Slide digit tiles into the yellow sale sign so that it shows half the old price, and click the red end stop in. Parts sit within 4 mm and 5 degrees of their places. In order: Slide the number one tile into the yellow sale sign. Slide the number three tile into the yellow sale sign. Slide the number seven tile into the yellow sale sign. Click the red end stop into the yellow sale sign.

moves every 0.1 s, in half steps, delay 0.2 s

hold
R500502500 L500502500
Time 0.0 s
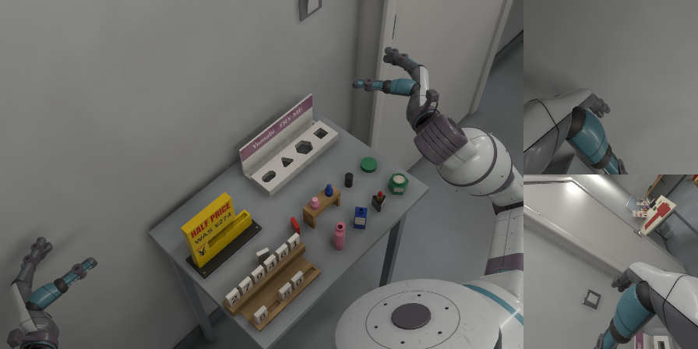C553 R545733494421505561561514578119t521486652i530630654m506630655e639817449 L374744387547500588586477455119t521513652i530370654m506370654e409846304

hold
Re505498493 Le508498497
Re509496488 Le514494497
R500502500e511494483 Le517494494
Re512494481 Le520494493
Re512492479 Le522492493
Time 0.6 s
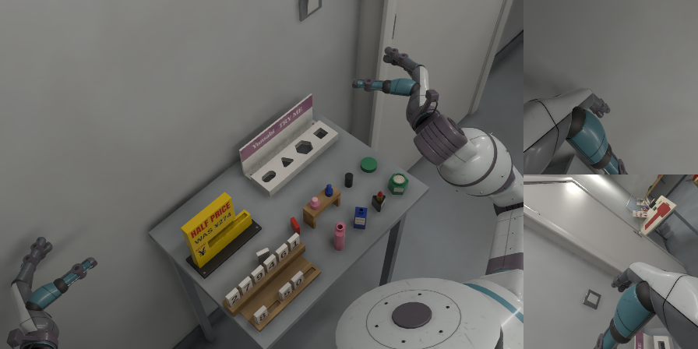C553 R545733494421505561561514578119t521486652i530630654m506630655e640817447 L374744387547500589586478455119t521513652i530370654m506370654e411845303

Re513492477 L499502502e524490494
Re514492475 Le527490491
Re515490473 L500502500e527488491
R500502500e515490473 Le527488491
Re512490475 Le527488491
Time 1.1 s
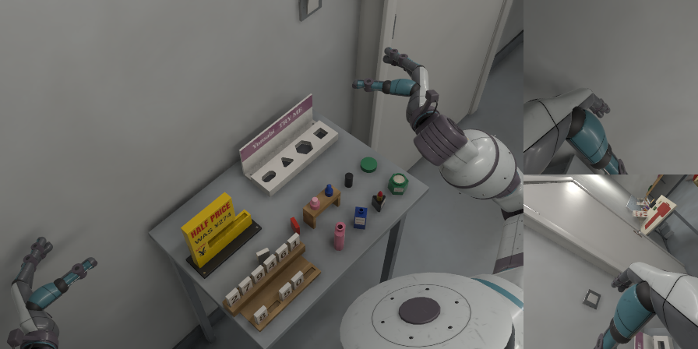C553 R545733494421505561561514578119t521486652i530630654m506630655e644814441 L374744387547500588586478455119t521513652i530370654m506370654e418843301

Re510490474 Le527486491
Re511488472 Le527484491
Re511488472 L500500500e529482492
Re512486470 Le529482492
R500500500e512486470 Le531480493
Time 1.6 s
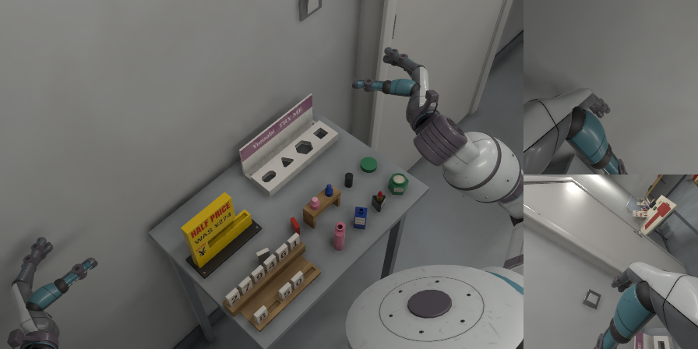C553 R545734494421505561561514578119t521486652i530630654m506630655e647812434 L375744387547500588586478455119t521513652i530370654m506370654e425839299

Re512484470 L500500500e528480494
R500498500e509486476 Le524484494
Re505490481 L500498500e517486496
Le512490496
R500498500
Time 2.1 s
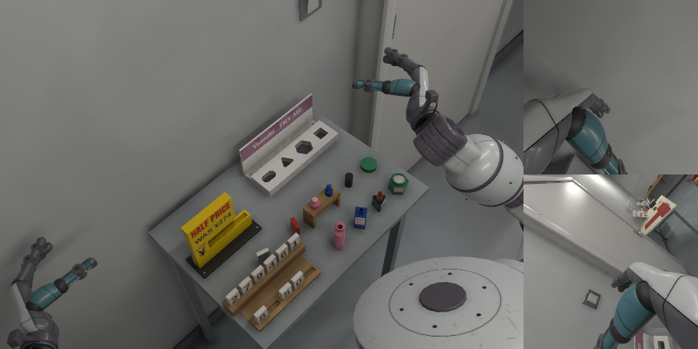C553 R545733494421505561561514578119t521486652i530630654m506630655e650808427 L375744387547500588586478455119t521513652i530370654m506370654e432834298

hold
hold
hold
R500498500
hold
